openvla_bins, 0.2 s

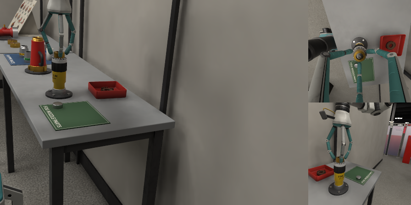R -360 -190 1199, -10 94 34, 99 14 -9, 51, tips 0 -32 200, 27 16 199, -28 16 199. Base. Camera 1189, 10 -94 -33

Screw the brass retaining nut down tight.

127 128 128 137 48 100 74 128 128 128 128 128 128 128 128 128 128 128 128
